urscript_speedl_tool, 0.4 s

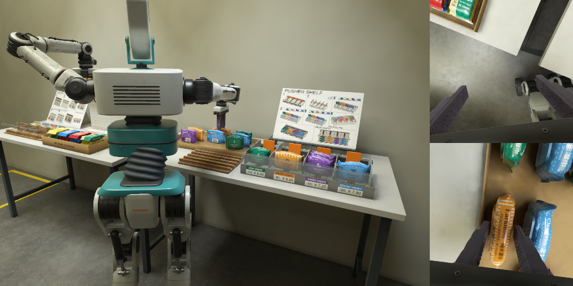R 46 467 1741, 0 100 0, -44 0 -90, 46. L -648 240 1470, 0 100 0, 100 0 8, 128. Base. Camera 531, 0 30 95, 100 -2 0

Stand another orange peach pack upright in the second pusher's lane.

speedl(in_tool([0.000, 0.000, -0.015, 0.00, 0.00, 0.00]), a=5) # right
rq_move(180) # right
speedl(in_tool([0.000, 0.000, 0.000, 0.00, 0.00, 0.00]), a=5) # left
rq_move(0) # left
set_base([0.000, 0.000, 0.000])
